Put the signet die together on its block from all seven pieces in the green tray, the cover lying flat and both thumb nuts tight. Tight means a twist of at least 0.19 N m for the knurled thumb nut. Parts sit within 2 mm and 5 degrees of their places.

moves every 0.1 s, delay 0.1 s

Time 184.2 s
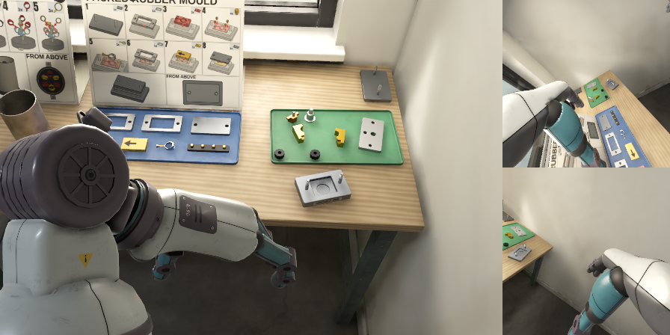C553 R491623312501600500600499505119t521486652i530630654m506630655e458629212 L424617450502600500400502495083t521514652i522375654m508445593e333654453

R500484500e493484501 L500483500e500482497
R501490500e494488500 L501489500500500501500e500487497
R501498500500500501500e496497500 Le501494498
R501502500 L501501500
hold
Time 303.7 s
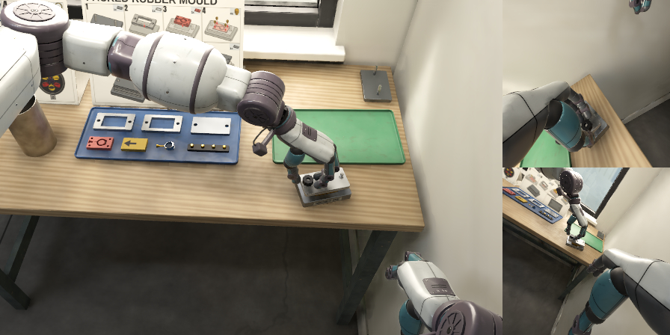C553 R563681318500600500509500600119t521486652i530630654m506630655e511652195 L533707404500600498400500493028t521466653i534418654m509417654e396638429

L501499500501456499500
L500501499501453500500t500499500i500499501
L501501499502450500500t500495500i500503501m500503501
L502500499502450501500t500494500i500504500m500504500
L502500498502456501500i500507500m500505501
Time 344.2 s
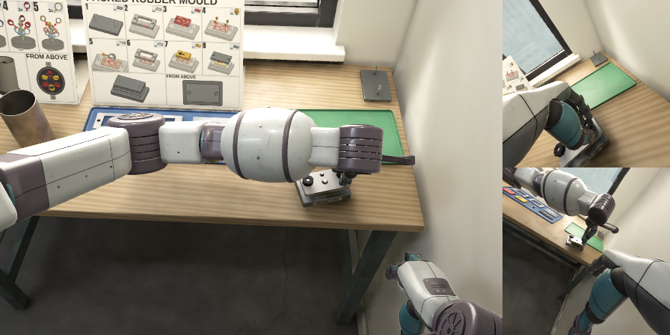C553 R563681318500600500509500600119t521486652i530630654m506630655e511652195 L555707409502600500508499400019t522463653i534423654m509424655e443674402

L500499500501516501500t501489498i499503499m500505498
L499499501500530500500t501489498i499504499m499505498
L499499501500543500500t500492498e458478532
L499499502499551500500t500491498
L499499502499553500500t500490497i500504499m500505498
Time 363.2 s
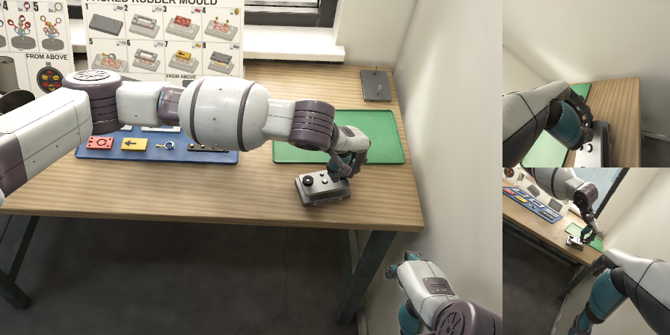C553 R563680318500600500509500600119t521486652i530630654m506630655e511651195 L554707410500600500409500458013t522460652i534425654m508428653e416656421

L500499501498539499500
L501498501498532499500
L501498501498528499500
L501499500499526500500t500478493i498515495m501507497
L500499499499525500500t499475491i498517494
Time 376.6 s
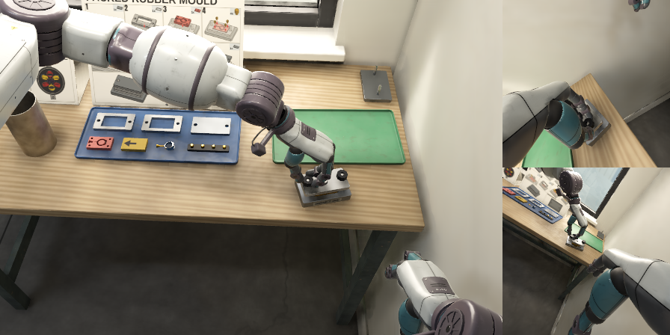C553 R563680318500600500509500600119t521486652i530630654m506630655e511652195 L533707406500600500401500515009t524458652i535421656m508435651e399626431

L501500497499529500500i496521493
L501499496499527501500t502478492i496525492m500500501
L500499496500526501500
L500500496500526501500
L500500496500526501500
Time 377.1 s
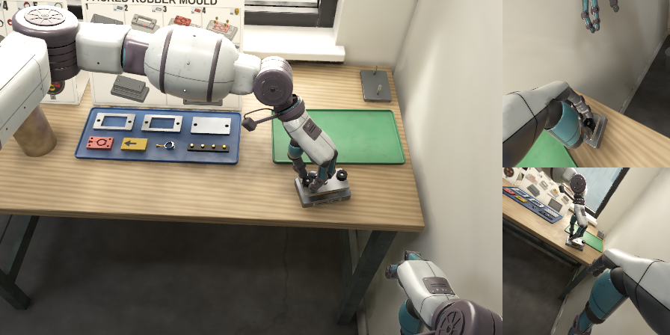C553 R563680318500600500509500600119t521486652i530630654m506630655e511651195 L534707406502600500422501562006t519456652i537422656m508438651e404638429

L499500497500526502500t503476491i494525490m500496501
L499500497500520502500
L499500496500511502500
L499500496500504501500t503476491m501495503
hold
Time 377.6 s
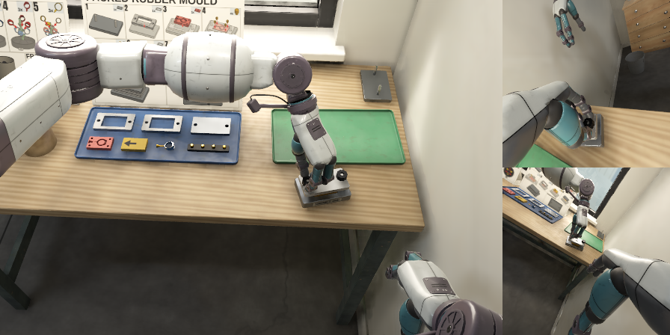C553 R563681318500600500509500600119t521486652i530630654m506630655e511651195 L535707406500600499440501580005t520456652i537422656m508439650e410646426

Lt503477492i494521493m501494504
Lt501489497i496512497m500497502
Lt499500500i500501500m500500499
Lt500501500i501500500
Lm500498500
Lt500500499i500499499
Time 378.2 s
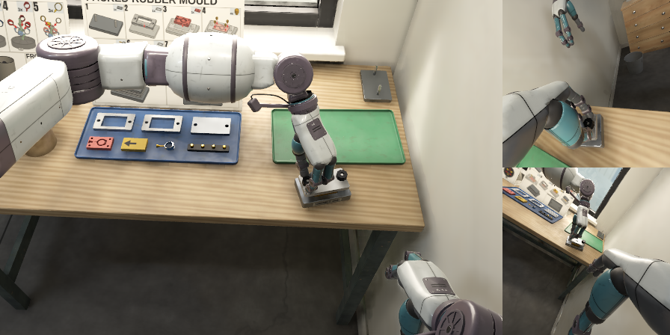C553 R563680318500600500509500600119t521486652i530630654m506630655e511652195 L535707406501600499441501580008t520459653i537421656m507440649e411646426

Lt500500499i500498499m500495501
Lt500504499i499494499m500489502
Lt501509500i498493499m501479504
Lt501509501i497497499m502474506
Lt501505502i498500500m502473508
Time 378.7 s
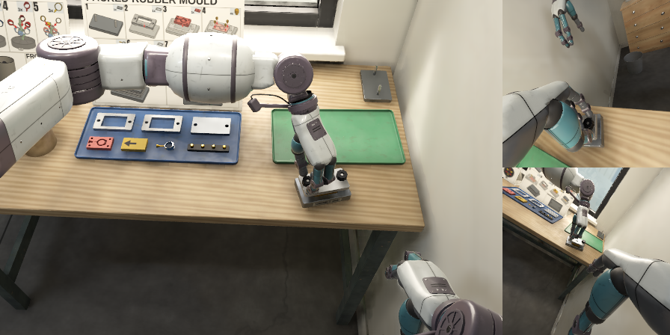C553 R563680318500600500509500600119t521486652i530630654m506630655e511651195 L535707406501600500441501580020t520465652i536415655m507433648e410646426

Lt501500501i499502500m503479506
Li499501500m501495502
L500500501500496500500t501494500i499504500m500505500
L500500501500489500500t500494500i499506500m499507499
L499500501500484500500i500506500m499507499
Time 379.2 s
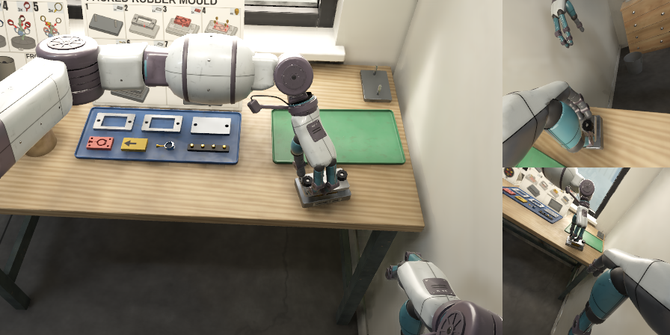C553 R563680318500600500509500600119t521486652i530630654m506630655e511652195 L534707405500600499438501578029t521465653i534418655m510412655e409645427

L499500500500482500500t500496500i500506500m500506500
L499499500500486499500t500497500i500501500m500506500
Lt500496500m500505500
Lt500501500i500500499m500506500
Lm500506500
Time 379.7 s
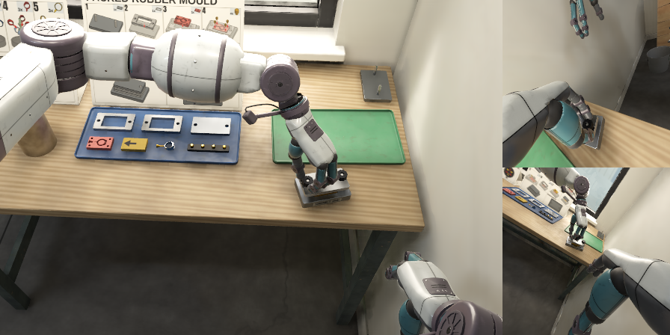C553 R563680318500600500509500600119t521486652i530630654m506630655e511652195 L534707405501600499423501563018t521460654i534421655m509422655e404639429

L500501500500506500500m500506500
L500501500500516501500t501499500m500501500e514513495
L501501500500525501500t502488497i499506498m499505497
L501500500500529501500t503478493i498511497m499509495
L500501499500527501500t503472490i498515496m499513494
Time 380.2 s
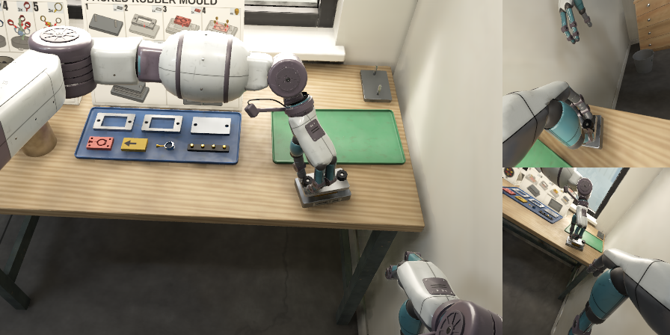C553 R563680318500600500509500600119t521486652i530630654m506630655e511652195 L534707405500600499441501581014t522459653i534422654m509426654e412647426

L500500499500522501500t502474490i498514496m500511495
L500499499500514501500t500475490i498514495
hold
Lt497475490
Lm499508496
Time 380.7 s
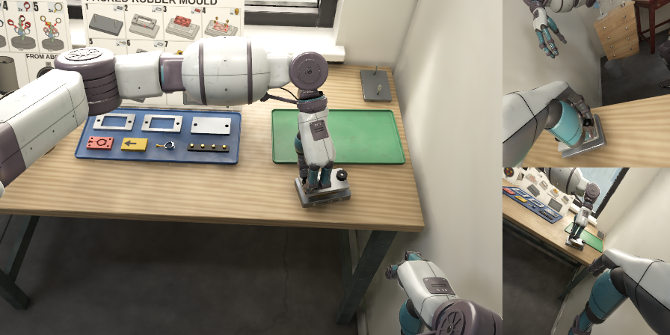C553 R563681318500600500509500600119t521486652i530630654m506630655e511651195 L535707405500600499464501593011t526457653i534422654m509429653e418651423

hold
L499499498501504500500
L499499498501509500500t496475490
L500499498500516500500
L500500498500522501500
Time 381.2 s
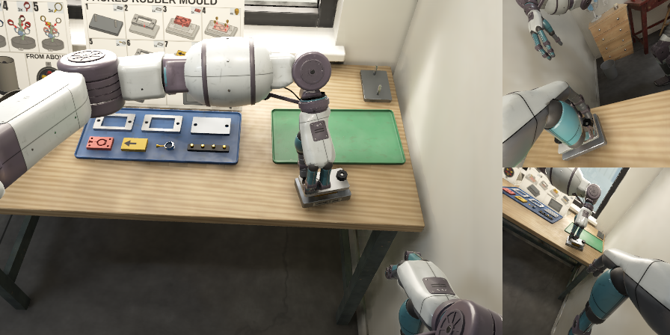C553 R563680318500600500509500600119t521486652i530630654m506630655e511651195 L535707405500600500475500597011t525457653i534422654m508429653e422653422

L500499498500523501500t495475491m501507497
L499499498500519501500
L499499498501512501500t493476490i498516495
hold
hold
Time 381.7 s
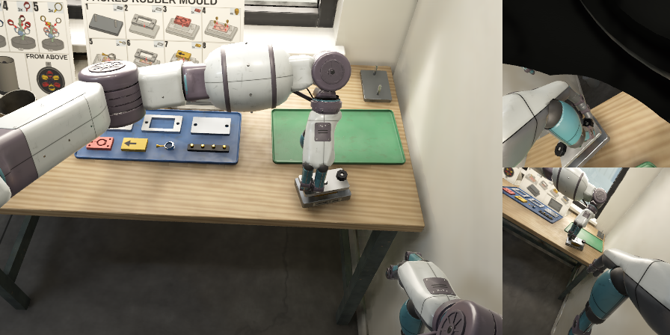C553 R563681318500600500509500600119t521486652i530630654m506630655e511651195 L535707405500600500501500600011t526458653i534422654m508430653e430655418

L498500499500501500500t495482494i498511497m500504498
Lt498495498i499503499m500501499
Lt500501500i500499500m500499500
hold
Lt499500500i500499500m500498500
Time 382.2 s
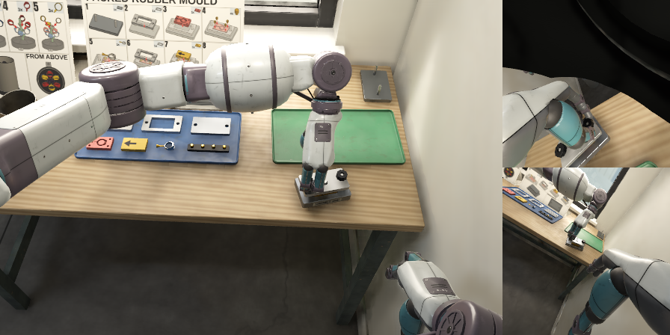C553 R563681318500600500509500600119t521486652i530630654m506630655e511651195 L535707405500600500502500600015t527460653i534420655m508430653e431655418

Lt499500500i500499500
Lt499502500i500496500m500495501
Lt497506500i500494500m501488501
Lt495507500i500495500m501486501
Lt496505500i499499500m502487501
L500500500500498500500t498502500m501496501
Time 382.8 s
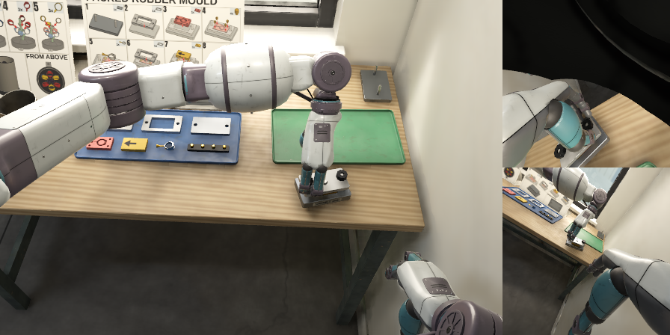C553 R563680318500600500509500600119t521486652i530630654m506630655e511651195 L535707405500600500502500600032t522467653i534415655m509414654e430655418

L500500499500492500500t499500500i499503500m500501501
L499500499500484500500i500502500
L499499500500475500500m500502500e472490512
L499499501500468500500t500498500i500502500m500502500
L499499501500464499500t500496500i500505500m500505500
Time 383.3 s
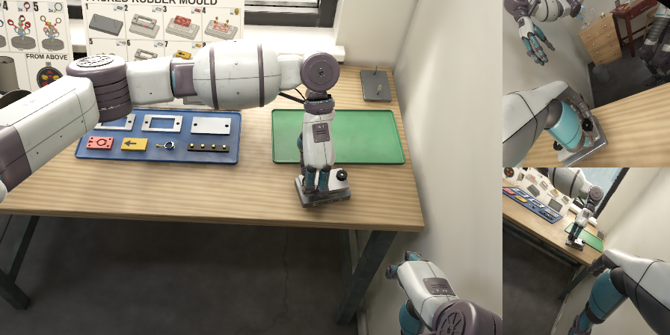C553 R563680318500600500509500600119t521486652i530630654m506630655e511651195 L534707405499600501463499593028t522466653i534418655m509417655e421652422

L499500500499465498500t500496500m500505500
L499500500499471498500t500496500i500505500m500506500
L499499500499479499500t500496500i500505500m500506500
L500499500500489499500i500501500m500506500
Lt500501500i500501500m500501499
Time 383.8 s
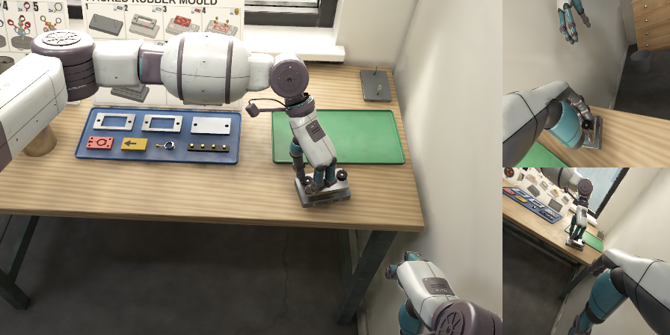C553 R563680318500600500509500600119t521486652i530630654m506630655e511651195 L534707405499600500432500573018t521462653i534423655m509424656e408643427

Lt501490497i499505498m499505497
L500501501499502499500t502480493i498510496m499509495
L500500500500511500500i499510497
L501500500500520500500
L501500500500527500500t502480494i498512497m499510496
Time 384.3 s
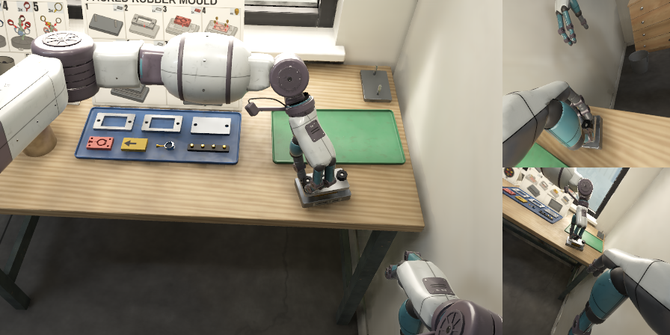C553 R563680318500600500509500600119t521486652i530630654m506630655e511651195 L534707405500600499443501582014t523459652i534424654m509426654e411647426

L501500499500528501500t501478493i497513496m499510496
L501499499500525501500t500476491i497514495m500511495e529511490
L501499499501519501500m500510496
L500499499501510501500t497476492m500508497
Lt495477492i498515495
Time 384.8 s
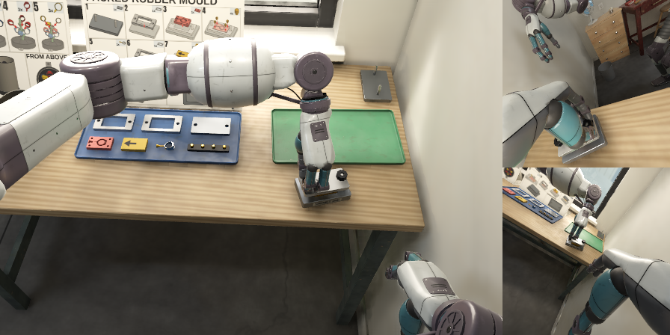C553 R563680318500600500509500600119t521486652i530630654m506630655e511651195 L535707405500600500476500597011t527458652i533424655m508429653e422652422

hold
Lt494477491
L500500499500502500500
L500500499500508500500t493477491
L500500499500514500500
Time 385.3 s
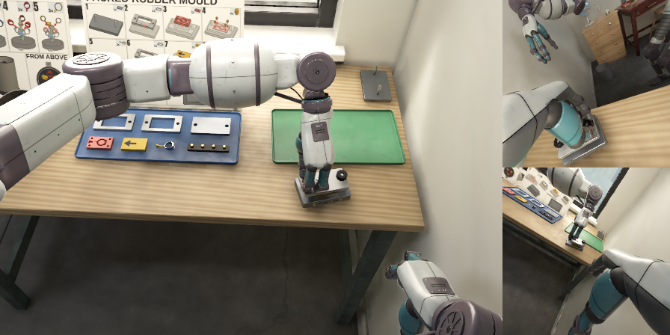C553 R563680318500600500509500600119t521486652i530630654m506630655e511651195 L535707405500600500483500598010t527458652i534424655m508429653e423653421

L500500498500517501500
L500500498500516501500t491477491m501506497
L500499498501511501500
L499499499501505500500
Lt489477491m500505498
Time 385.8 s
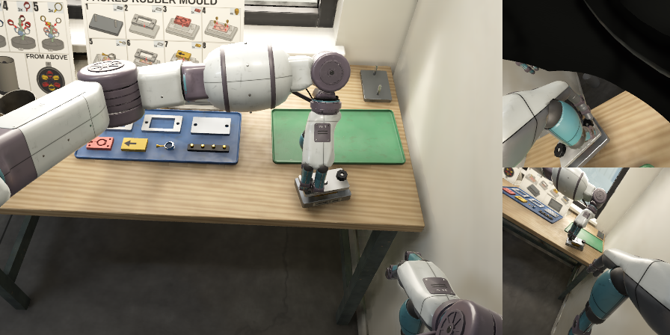C553 R563681318500600500509500600119t521486652i530630654m506630655e511651195 L535707405500600500500500600010t528458652i534424655m508430653e430655418

hold
L499499499500502500500
L499500499500508500500
L499500498500514501500t488477490m501505497
L499500498500518501500
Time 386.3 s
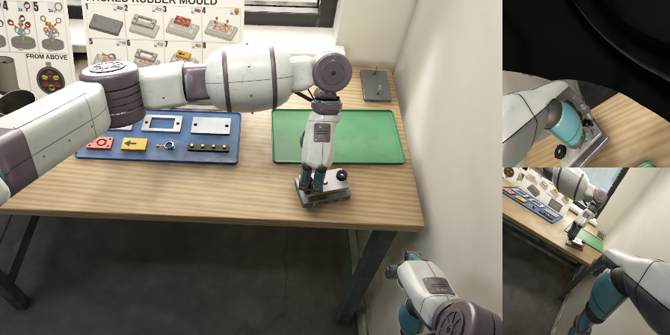C553 R563680318500600500509500600119t521486652i530630654m506630655e511651195 L535707405500600500512500599011t526459652i534424655m508430653e433655417

L499500498501517501500
L499499499501511500500t488476490m501504498
hold
hold
hold
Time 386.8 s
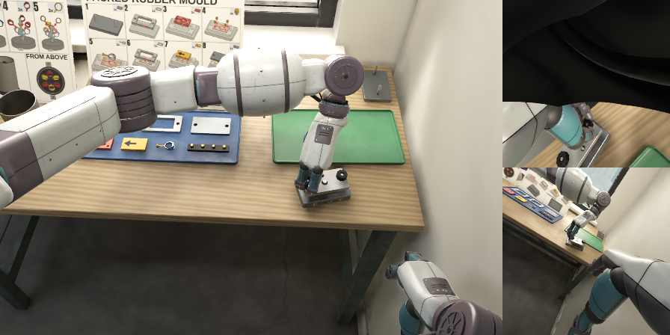C553 R563680318500600500509500600119t521486652i530630654m506630655e511651195 L535707405500600501524499597011t526459652i534424655m508430653e437655415

L499499499500507501500t487476490m500504498
L499499499500513501500
L499500499500515500500e512492498
L499500499501514500500e509487501
L499499499501510500500
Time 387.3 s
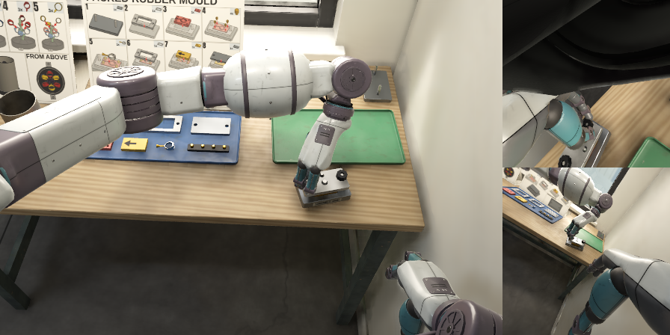C553 R563680318500600500509500600119t521486652i530630654m506630655e511651195 L535707405500600501540499592011t525459652i534424655m508430653e441653415

hold
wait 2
Lt492483494i498512496m501502499
Lt496494498i499504499m500501500
Lt500501500i500499500m500499500
hold
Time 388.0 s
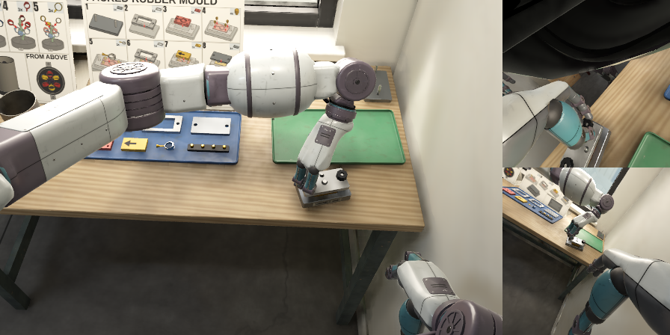C553 R563680318500600500509500600119t521486652i530630654m506630655e511651195 L535707404500600501543499590013t527460653i534423655m508430653e442652414

Lt498500500i500499500m500498500
Lt498500500i500499500m500498500
Lt498502499i500497499m500496500
Lt497506500i500494500m501488501
L499500500t496510500i500493500m501484501
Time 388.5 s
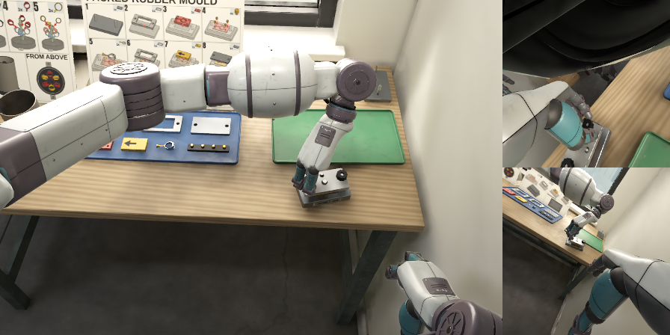C553 R563680318500600500509500600119t521486652i530630654m506630655e511651195 L535707404500600501544499590021t525464652i534419654m508425653e442652414

Lt496508500m501486501
Lt498503501m501495501
Lm501501501
L500498500500499500500t500501501i500497500m500500501
L500489500500494500500t499505500i500494500m500495500
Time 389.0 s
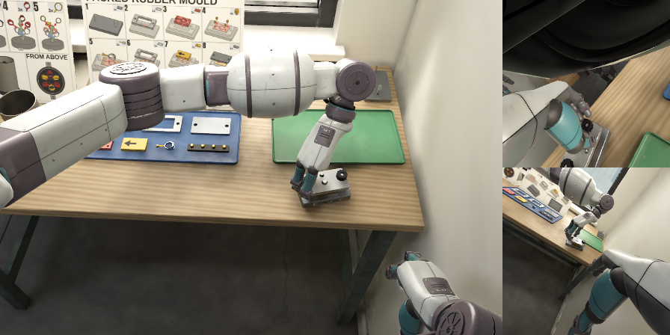C553 R563680318500600500509500600119t521486652i530630654m506630655e511651195 L535707404500600501543499590036t522471654i534414655m509414655e442652414

L499478500500487500500t499500500i500499500m500499500
L497465497500479500500t500502500i500498500m500498500
L494457493500472499500t500504500i500496500m500496500
L489456488500468499500t500509500i500492500m500491500e457475524
L484459484499466499500t500511500i500490500m500489500
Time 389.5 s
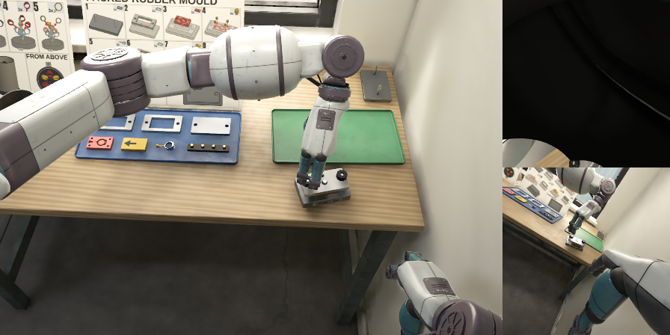C553 R563680318500600500509500600119t521486652i530630654m506630655e511651195 L532690402500600502505498600049t521477654i534407655m509407655e429645422

L483464481498468499500t500511500i500490500m500490500
L484468482498472499500
L488476485498478499500
L492484489498484499500
L496493494498492499500
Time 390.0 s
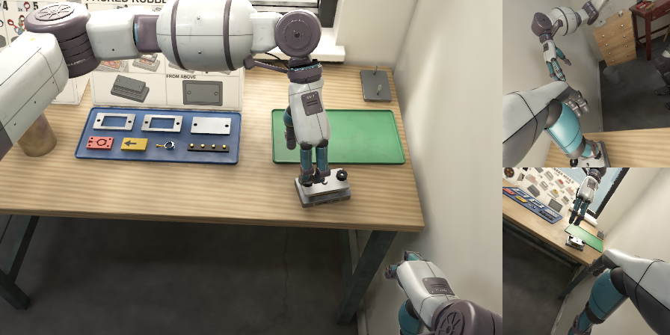C553 R563680318500600500509500600119t521486652i530630654m506630655e511651195 L525675393499600501460499591070t521487654i534397655m509397655e409629430

hold
hold
hold
hold
hold
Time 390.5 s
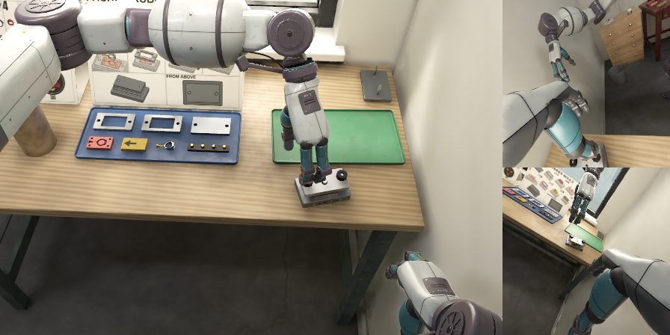C553 R563680318500600500509500600119t521486652i530630654m506630655e511651195 L525675393500600500459500591070t521487654i534397655m509397655e407628431

hold
hold
L500500500
hold
hold
